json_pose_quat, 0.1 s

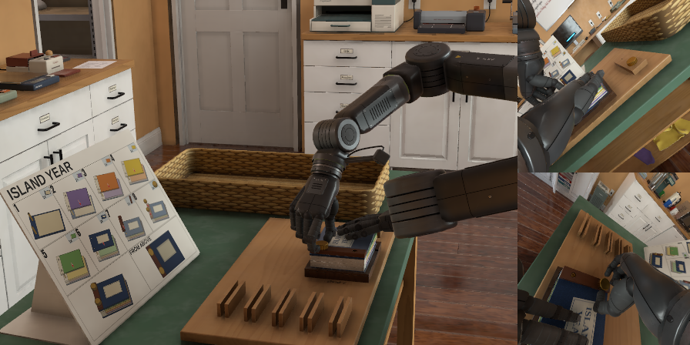R 503 -92 70, 0 0 -100, 35 94 0, 19, tips 17 23 107, 17 71 108, 6 44 75, -10 40 66, -21 39 59. L 377 -179 22, 27 -10 -96, -90 33 -29, 30, tips 55 -104 75, 26 -143 97, 4 -153 102, -18 -145 97, -40 -121 88. Base. Camera 390 1337 667, 15 -94 -29, -99 -15 -3
{"right": {"position": [0.503, -0.092, 0.070], "rotation": [0.001, 0.177, 0.984, -0.002], "gripper": 0.019, "thumb": [0.017, 0.023, 0.107], "index": [0.017, 0.071, 0.108], "middle": [0.006, 0.044, 0.075], "ring": [-0.010, 0.040, 0.066], "little": [-0.021, 0.039, 0.059]}, "left": {"position": [0.377, -0.179, 0.022], "rotation": [0.084, -0.568, 0.810, -0.119], "gripper": 0.030, "thumb": [0.055, -0.104, 0.075], "index": [0.026, -0.143, 0.097], "middle": [0.004, -0.153, 0.102], "ring": [-0.018, -0.145, 0.097], "little": [-0.040, -0.121, 0.088]}, "base": [0.000, 0.000, 0.000]}

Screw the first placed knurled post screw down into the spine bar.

{"right": {"position": [0.502, -0.092, 0.070], "rotation": [0.001, -0.014, 1.000, -0.001], "gripper": 0.018, "thumb": [0.017, 0.026, 0.107], "index": [0.017, 0.068, 0.108], "middle": [0.006, 0.044, 0.074], "ring": [-0.010, 0.041, 0.065]}, "left": {"position": [0.376, -0.179, 0.020], "rotation": [0.080, -0.569, 0.811, -0.113], "gripper": 0.027, "thumb": [0.056, -0.104, 0.075], "middle": [0.004, -0.147, 0.109], "little": [-0.040, -0.123, 0.085]}}
